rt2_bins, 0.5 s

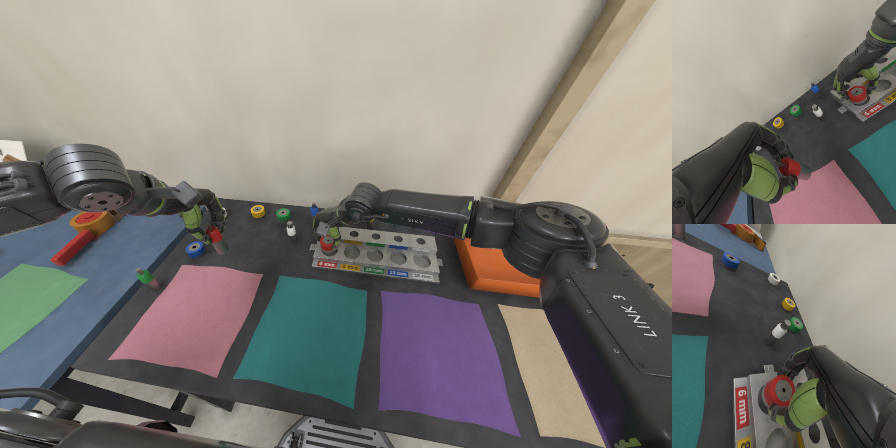R 536 104 910, 0 0 -100, 61 79 0, 39, tips 15 21 125, 24 74 126, 6 76 125, -10 42 56, -22 42 51. L 398 327 1053, 0 -1 -100, -100 0 0, 17, tips 16 -27 125, 24 -61 125, 7 -58 125, -10 -43 56, -22 -42 51. Base. Head 9 43. Camera 105 15 1397, 72 11 -69, 15 -99 0

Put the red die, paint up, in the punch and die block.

0 127 125 125 128 128 128 189 128 128 128 128 128 128 128 128 128 128 128 128 128 128 128 128 128 128 128 128 128 251 128 128 128 128 128 128 128 128 128 128 128 128 128 128 128 128 128 128 128 128
